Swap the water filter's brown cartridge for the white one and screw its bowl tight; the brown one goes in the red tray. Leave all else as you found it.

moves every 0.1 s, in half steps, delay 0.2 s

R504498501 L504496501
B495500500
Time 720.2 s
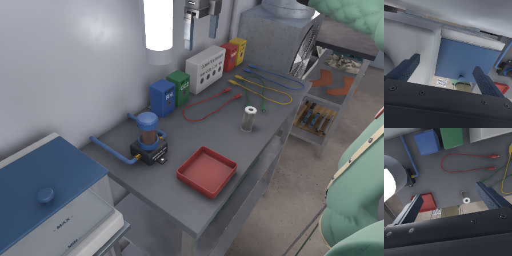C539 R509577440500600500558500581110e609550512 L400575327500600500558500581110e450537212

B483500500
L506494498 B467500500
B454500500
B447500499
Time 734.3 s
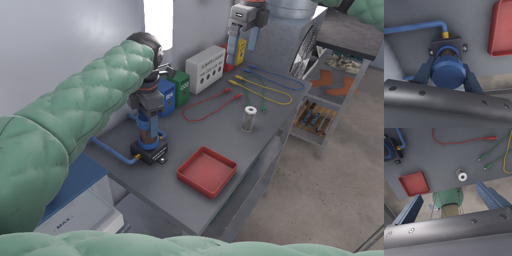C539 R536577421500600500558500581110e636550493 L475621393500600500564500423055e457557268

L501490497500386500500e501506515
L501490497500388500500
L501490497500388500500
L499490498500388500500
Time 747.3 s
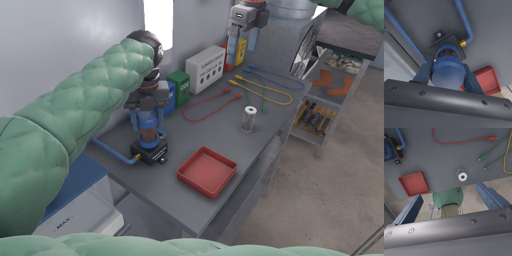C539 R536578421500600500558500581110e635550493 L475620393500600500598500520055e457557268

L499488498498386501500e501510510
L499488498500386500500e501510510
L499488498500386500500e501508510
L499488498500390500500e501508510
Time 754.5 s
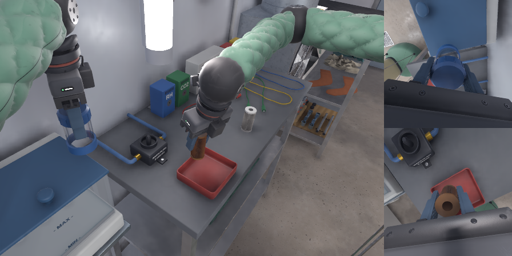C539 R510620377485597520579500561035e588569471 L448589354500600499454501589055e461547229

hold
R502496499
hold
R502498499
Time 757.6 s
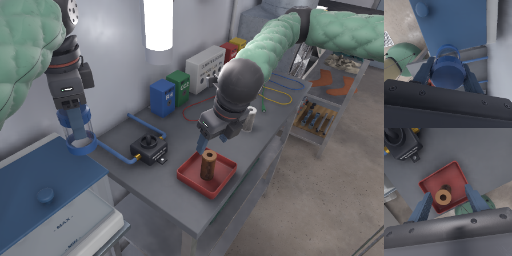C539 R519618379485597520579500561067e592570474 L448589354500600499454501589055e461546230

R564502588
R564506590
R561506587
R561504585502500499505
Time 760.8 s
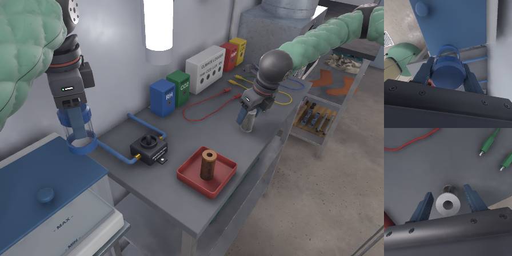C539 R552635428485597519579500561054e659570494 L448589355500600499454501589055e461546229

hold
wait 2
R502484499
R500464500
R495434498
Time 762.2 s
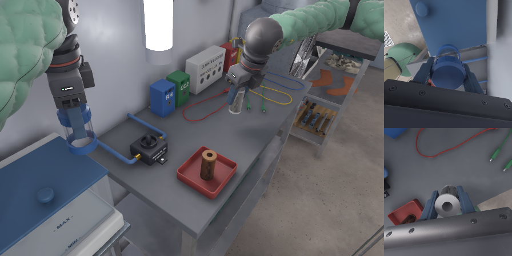C539 R535613421486597519580499561036e638562493 L448589355500600499454501589055e461547229

R396498455
R398498454
R398500454
R399498456
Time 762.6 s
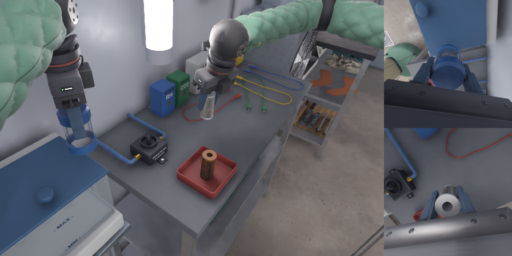C539 R515612412486597520580499560036e613563485 L448589354500600499454501589055e461546229

R399498456
R403498457
R411498461
R433498472
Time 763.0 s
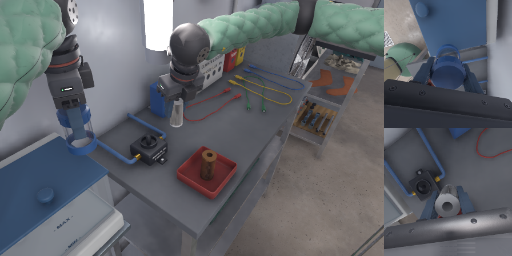C539 R493613402486597520580499560036e592563475 L448589354500600499454501589055e461546229

R456498481
R480498492
hold
hold
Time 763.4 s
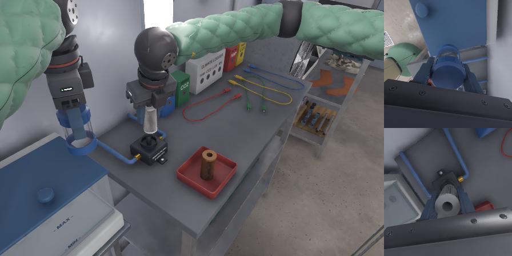C539 R475613394486597520580499560036e579563466 L448589354500600499454501589055e461546230

R504496501
hold
hold
hold
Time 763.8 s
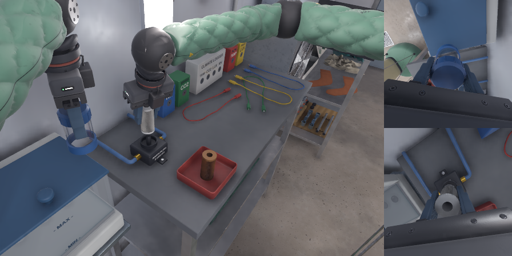C539 R474613394485597520580500561036e579563465 L448589354500600499454501589055e461546229

R504496501
hold
hold
R503496501
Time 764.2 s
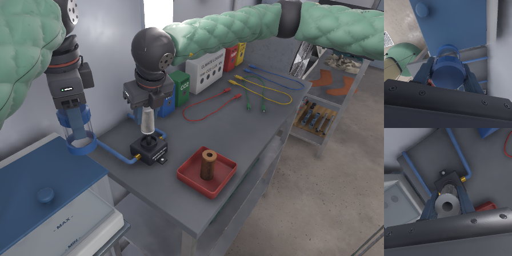C539 R474613394485597520580500561036e579563465 L448589354500600499454501589055e461546229

hold
R503500501
R504508501
R504518501
R502528499
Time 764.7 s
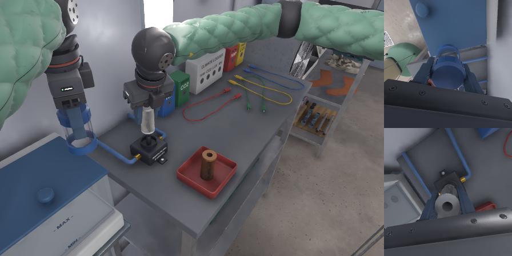C539 R474614394485597520580500561036e579563465 L448589354500600499454501589055e461546229

R502534499
R502536499
R503532501
R503528501
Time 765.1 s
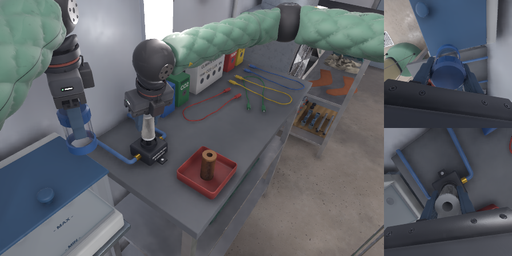C539 R474620394485597520580500561036e579566465 L448589354500600499454501589055e461546229

R503520501
R504512499
R504504499
hold
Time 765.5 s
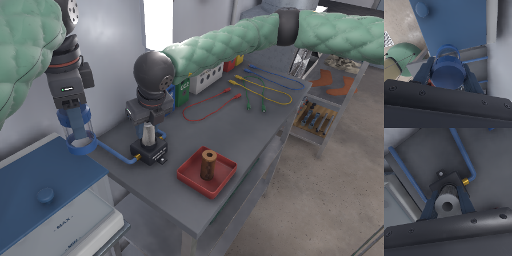C539 R474626394485597520580500561036e579569465 L448589354500600499454501589055e461546229

hold
R503502501500500500526
hold
hold
hold
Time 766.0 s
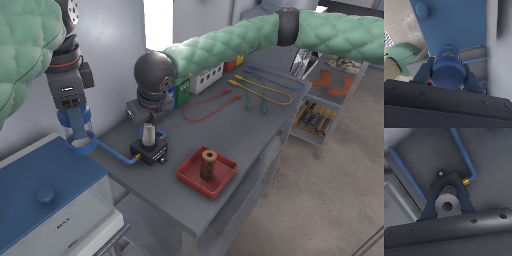C539 R474626394485597520580500561041e579570465 L448589354500600499454501589055e461546230

hold
hold
R504486499
R504472499
R504448499
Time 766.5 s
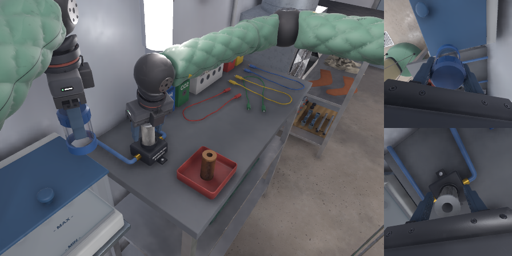C539 R474627394485597520580500561062e579570465 L448589354500600499454501589055e461546229

R508422499
R523414494500500500503 L508496506
R549428488 L517496518
R575452479 L529496537
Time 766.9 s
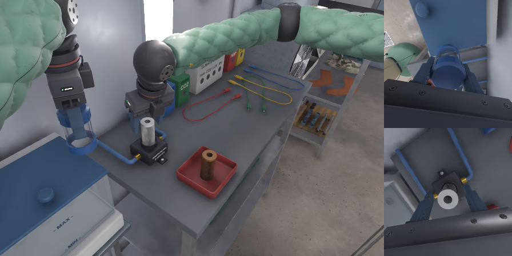C539 R475617394485597520580500561062e579565466 L448589354500600499454501589055e461546229

R597474473 L545496559
R609492472500500500503 L557496574
R614498470 L564498584
R609500467 L564500584e490504590
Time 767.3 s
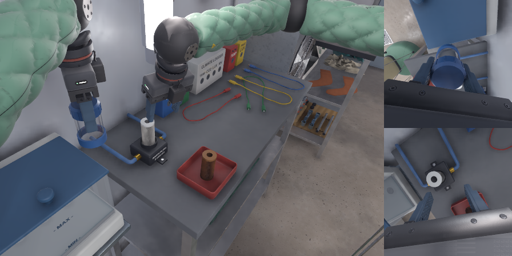C539 R488606390485597520579500561065e585560470 L453589361500600499454501589055e459547236

R607500468 L565506586e493502597
R590498472e526518514 L561512581e497508592
R565498480e519506513 L559520573e500516587
R540502486e509492508 L548524560e500520574
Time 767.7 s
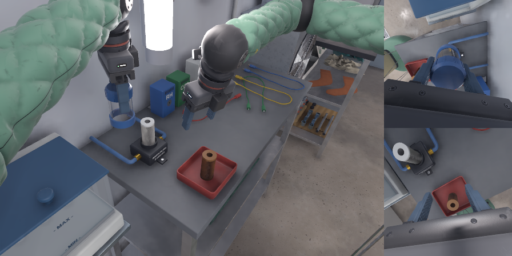C539 R511606384484597520579500561068e592560475 L465590379500600499454501589055e457546254

L533518542
R506498498 L518512521
L509504508
hold
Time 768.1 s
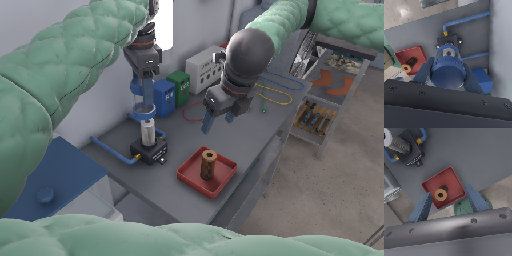C539 R520606382484597520579500561068e594559477 L474594391500600499454501589055e457548268

hold
hold
L502504499
L502516499
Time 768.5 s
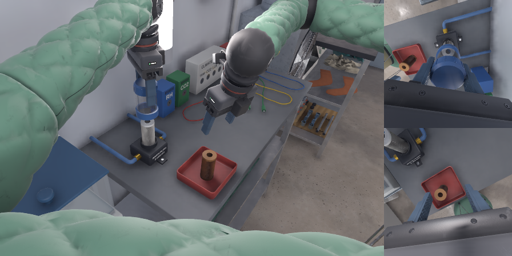C539 R520606382485597520580500561068e595559477 L476596393500600499454501589055e457549269

L502532499
L502546499
L502558499
L502564499e502536506
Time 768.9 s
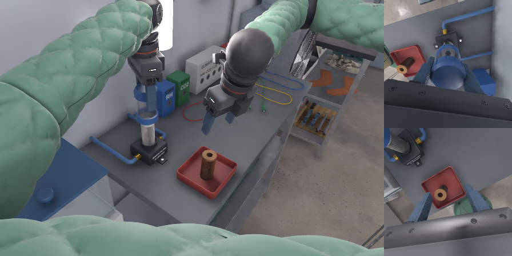C539 R520606382485597520580500561068e595559477 L476601393500600499454501589055e457551269

L504560499e502530506
L504554499
L504538501
L503528501
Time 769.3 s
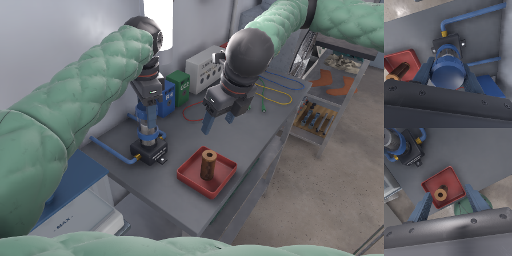C539 R520606382485597520579500561068e595559477 L476614393500600499454501589055e457557268

L503516501
L502508499501508502500
L502502499500544500500
L502502499500584500500e501502508
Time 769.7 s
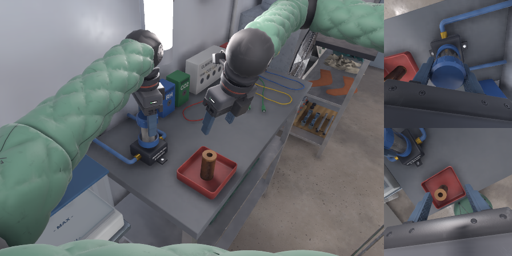C539 R520606382485597520579500561068e595559477 L476620393500600499455501589055e457561268

L502502499502604499500
L503502501502612499500e500498506
L503502501500614500500
L503502501500616500500e500500506
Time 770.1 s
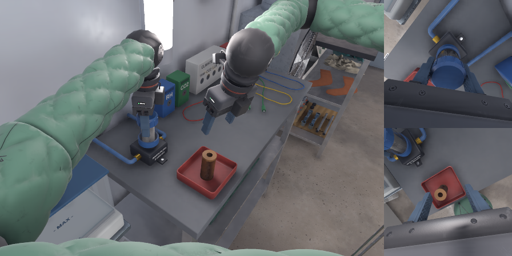C539 R520606382485597520579500561068e595559477 L476620393500600500512500599055e457560268

L503502501500614500500
L503502501500614500500e500498506
L503502501500612500500
L504502501500612500500e500498506
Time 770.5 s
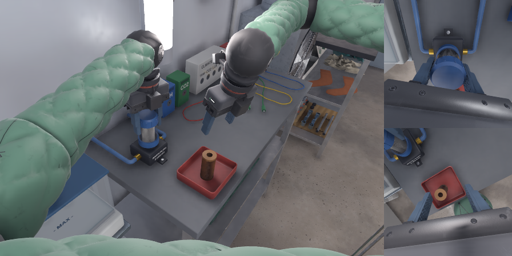C539 R520606382485597520579500561068e595559477 L475620393500600500575500566055e457558268

L504502501499616498500
L504502501499616498500
L504502501499616498500e501504508
L504502501499614498500
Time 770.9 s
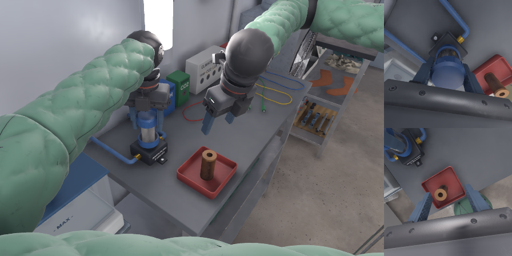C539 R520607382485597520579500561068e595559477 L475620393500600500598500481055e457556268

L504502501499612498500e501502508
L504502501499616498500
L504502501500616500500e501500508
L504502501500616500500
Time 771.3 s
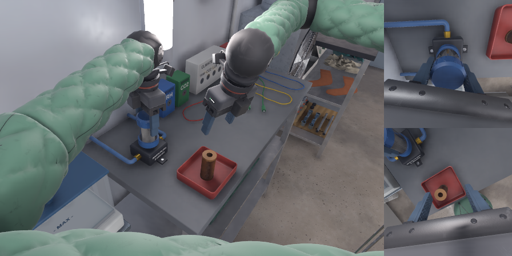C539 R520606382485597520579500561068e595559477 L475620393500600500554500416055e457556268

L504502501500612500500
L504502501500612500500e501500515
L504502501500616500500
L504502501500616500500
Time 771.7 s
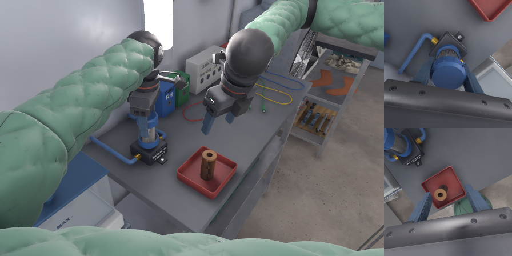C539 R520607382485597520580500561068e595559477 L475620393500600500476500403055e457555268

L504502499500612500500e501500508
L504502499500600500500
L504502499500560500500
hold
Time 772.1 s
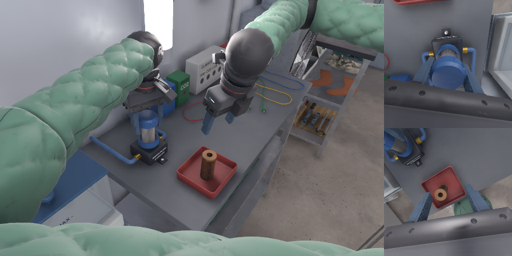C539 R520606382485597520580500561068e595559477 L475620393500600500413500450055e457553268

hold
L504502499500500500521
hold
hold
hold
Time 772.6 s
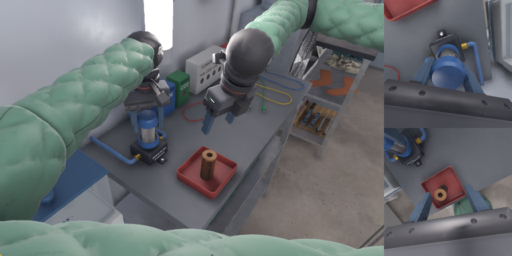C539 R520606382485597520580500561068e595559477 L475620393500600500406500465055e457553268

hold
L503494501500470500500
L503494501498426501500
L504496501498398501500e501512510
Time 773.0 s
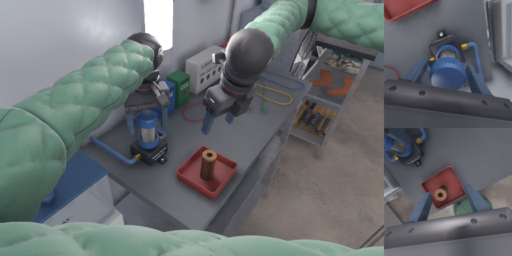C539 R520606382485597520579500561068e595559477 L476621393500600500406500465076e457553268

L504498499500390500500
L502496499501390502500e501508508
L502498499498388501500
L503494501500390500500e501508510
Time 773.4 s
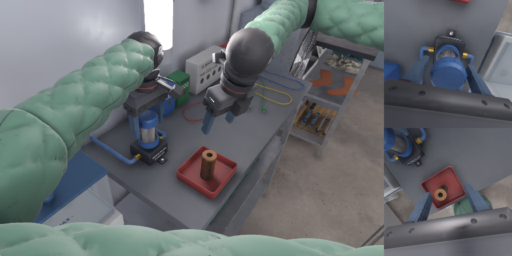C539 R520606382485597520579500561068e595558477 L476621393500600500438500421076e457554268

L503496501500386500500
L502496499501388502500e501510508
L504498499498388501500
L503494501500386500500e501510508
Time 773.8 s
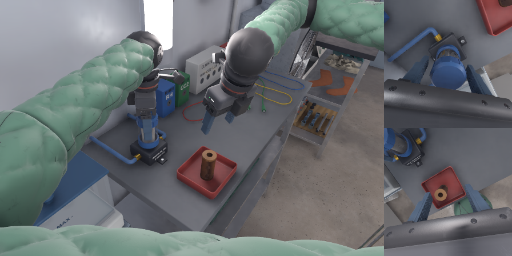C539 R520606382485597520579500561068e595558477 L475620393500600500514500401076e457555268

L503496501500386500500
L502498499500388500500e501508510
L504498499498390501500
L502494499498388501500
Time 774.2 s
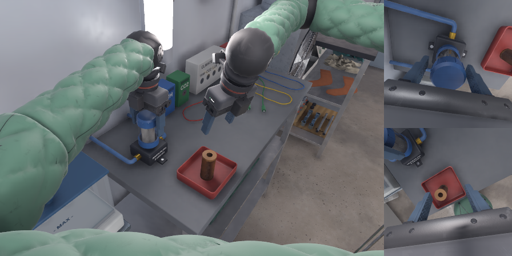C539 R520606382485597520579500561068e595559477 L475620393500600500588500452076e457556268

L503496501500388500500e501512510
L503496501501386502500
L502496499501388502500
L504496499500388500500e501510510
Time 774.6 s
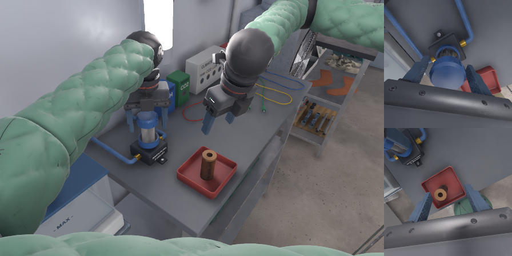C539 R520606382485597520579500561068e595559477 L476620393501600500595500531076e457557268

L504496499500388500500
L503496501500390500500
L503496501500388500500e502512512
L502496499500388500500
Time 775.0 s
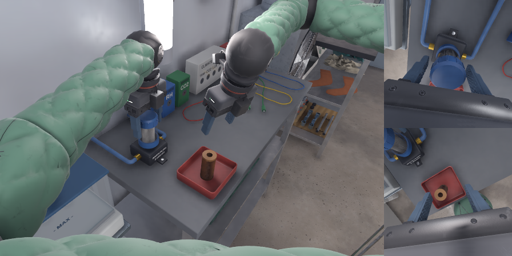C539 R520607382485597520579500561068e595559477 L476620393500600500543500590076e457558268

L502496499500396500468
L504498499500430500500
L504496501500470500500
hold
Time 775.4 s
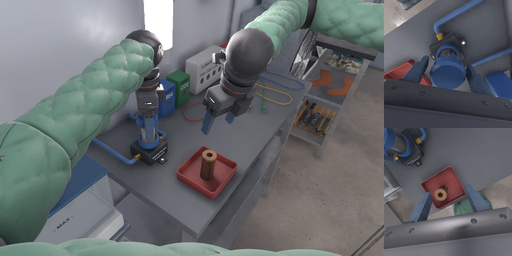C539 R520606382485597520579500561068e595559477 L475620393500600500475500597076e457560268

L504496501501506502500
L502496499500540500500e501498508
L502496499500582500500
L504496499500606500500
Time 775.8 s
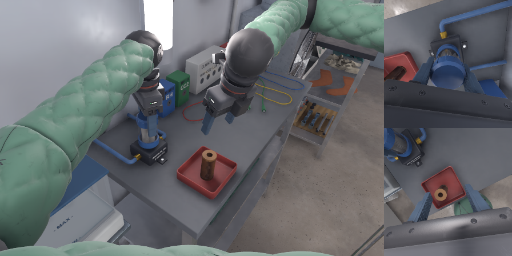C539 R520606382485597520579500561068e595559477 L475620393500600500455500589055e457561268

L504496501500610500500e500496513
L504496501500612500500
L504496501500612500500
L504496501500612500500e501500508
